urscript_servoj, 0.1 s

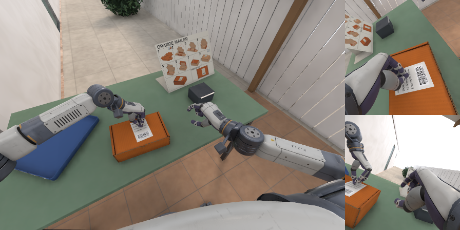R joints -7 67 -25 137 -27 -25 95, 460 -178 971, 57 45 -69, 71 14 69, 22, tips 15 21 124, 15 73 125, 7 44 75, -10 40 65, -22 39 59. L joints 66 34 -76 92 84 -59 -12, 533 44 882, -16 1 -99, -40 91 7, 0, tips 14 -45 122, 23 -50 125, 4 -49 124, -13 -50 121, -27 -53 109. Torso joints 704. Base. Head -13 50. Camera 125 -18 1410, 62 -15 -77, -23 -97 0
servoj([-0.1247, 1.1626, -0.4352, 2.3857, -0.4780, -0.4421, 1.6509]) # right
rq_move(197) # right
set_thumb([0.015, 0.021, 0.124]) # right
set_index([0.015, 0.073, 0.125]) # right
set_middle([0.007, 0.044, 0.075]) # right
set_ring([-0.010, 0.040, 0.065]) # right
set_little([-0.022, 0.039, 0.059]) # right
servoj([1.1441, 0.5873, -1.3320, 1.5997, 1.4700, -1.0363, -0.2029]) # left
rq_move(255) # left
set_thumb([0.014, -0.045, 0.122]) # left
set_index([0.023, -0.050, 0.125]) # left
set_middle([0.004, -0.049, 0.124]) # left
set_ring([-0.013, -0.050, 0.121]) # left
set_little([-0.027, -0.053, 0.109]) # left
set_torso([0.704])
set_base([0.000, 0.000, 0.0000])
set_head([-0.2316, 0.8755])

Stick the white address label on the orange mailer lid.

servoj([-0.1253, 1.1641, -0.4339, 2.3872, -0.4775, -0.4423, 1.6519]) # right
set_little([-0.021, 0.039, 0.058]) # right
servoj([1.1451, 0.5682, -1.3473, 1.5401, 1.4872, -1.0163, -0.2484]) # left
set_thumb([0.015, -0.041, 0.122]) # left
set_index([0.022, -0.050, 0.126]) # left
set_middle([0.004, -0.051, 0.125]) # left
set_little([-0.027, -0.054, 0.109]) # left
set_base([0.000, 0.000, 0.0001])
